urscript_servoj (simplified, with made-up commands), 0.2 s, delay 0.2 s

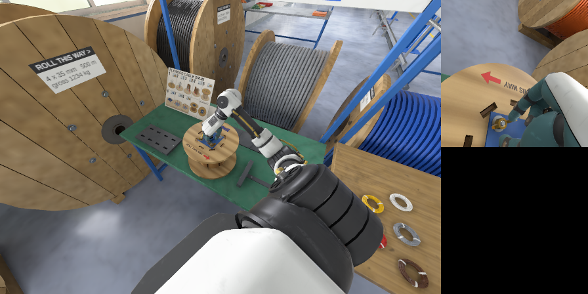R joints 17 42 105 74 -98 -64, 435 -341 1006, 12 -11 -99, 15 98 -9, 9, tips 15 29 124, 16 63 125, 6 43 74, -10 40 66, -21 39 60. Torso joints 450. Base. Head -41 51. Camera 49 -55 1546, 47 -41 -78, -66 -76 0
servoj([0.2918, 0.7347, 1.8351, 1.2855, -1.7097, -1.1195])
rq_move(230)
set_thumb([0.015, 0.029, 0.124])
set_index([0.016, 0.063, 0.125])
set_middle([0.006, 0.043, 0.074])
set_ring([-0.010, 0.040, 0.066])
set_little([-0.021, 0.039, 0.060])
set_torso([0.450])
set_base([0.000, 0.000, 0.0000])
set_head([-0.7143, 0.8907])

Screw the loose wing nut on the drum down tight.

servoj([0.3118, 0.7100, 1.8102, 1.3088, -1.7342, -1.2188])
rq_move(255)
set_thumb([0.016, 0.036, 0.123])
set_index([0.017, 0.057, 0.124])
set_base([0.000, 0.000, -0.0002])
